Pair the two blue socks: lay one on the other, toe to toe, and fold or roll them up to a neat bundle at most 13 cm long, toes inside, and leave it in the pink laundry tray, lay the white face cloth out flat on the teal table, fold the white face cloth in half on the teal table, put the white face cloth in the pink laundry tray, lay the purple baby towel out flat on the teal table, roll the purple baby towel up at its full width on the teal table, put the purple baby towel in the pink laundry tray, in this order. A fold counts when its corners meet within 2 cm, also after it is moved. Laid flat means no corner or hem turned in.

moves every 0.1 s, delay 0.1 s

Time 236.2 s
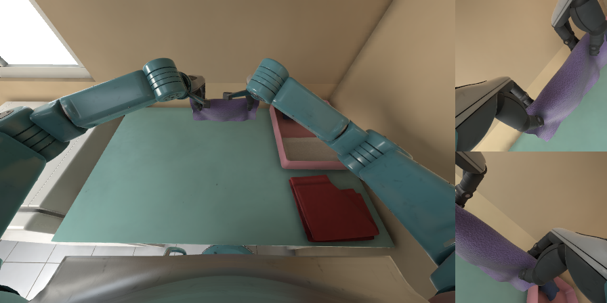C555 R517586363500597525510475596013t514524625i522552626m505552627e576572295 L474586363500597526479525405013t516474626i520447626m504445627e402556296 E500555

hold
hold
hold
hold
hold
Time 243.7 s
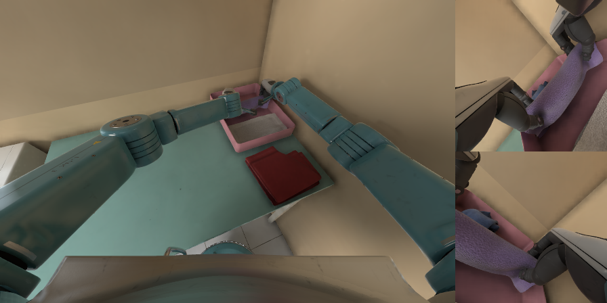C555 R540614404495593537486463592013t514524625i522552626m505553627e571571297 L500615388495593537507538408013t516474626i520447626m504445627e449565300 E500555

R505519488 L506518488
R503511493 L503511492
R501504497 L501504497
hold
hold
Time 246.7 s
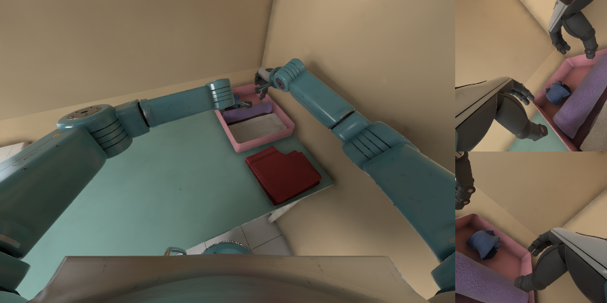C555 R528594396493594533484467593059t515510625i521584625m504584625e576567297 L487596376494594533508533406058t515490624i521417626m504417626e427559303 E500555

R465478483495499501500 L461484472495498502500
R465478483495498501500 L461484472495499502500
R465478482496498501500e486488507 L461484472495499501500
R467480483496499501500e486488507 L463485475495498501500
R480488490497499501500 L477491484
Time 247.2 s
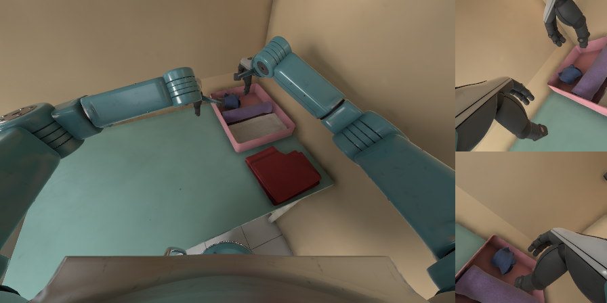C555 R510582386491596525483474595059t515510625i521584625m504584625e569562301 L467587361491596525510526404058t515490624i521417626m504417626e405555297 E500555

R494497497 L492498495
hold
hold
hold
hold
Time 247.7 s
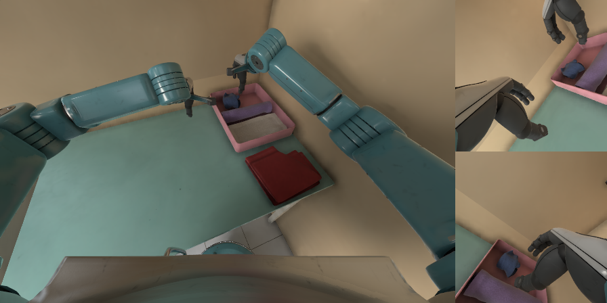C555 R508581385490597524482475595059t515510625i521584625m504584625e568561301 L465586359490597524510525404058t515490624i521417626m504417626e404554297 E500555

L500500500
hold
hold
hold
hold
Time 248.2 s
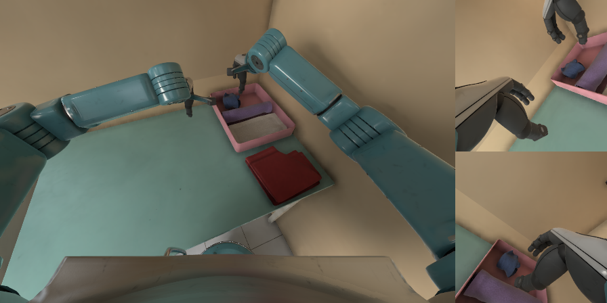C555 R508581385490597524482475595059t515510625i521584625m504584625e568561301 L465586359490597524510525404058t515490624i521417626m504417626e404554297 E500555

hold
hold
hold
hold
hold
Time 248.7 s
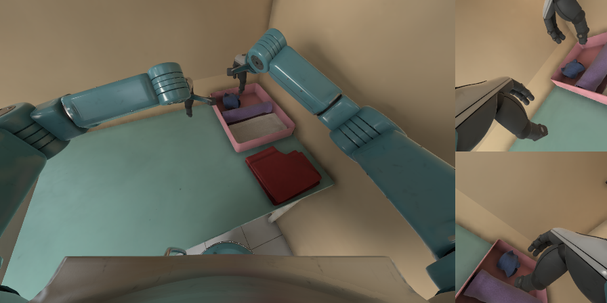C555 R508581385490597524482475595059t515510625i521584625m504584625e568561301 L465586359490597524510525404058t515490624i521417626m504417626e404554297 E500555

done
